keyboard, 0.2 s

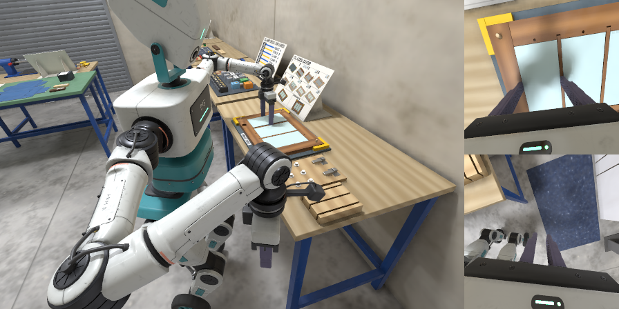R 41 493 292, 0 100 0, -17 0 -98, 24. L 149 601 1167, 0 100 0, 28 0 -96, 98. Base. Camera 629, -4 58 81, 100 7 0

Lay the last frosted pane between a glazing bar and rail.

L> z15
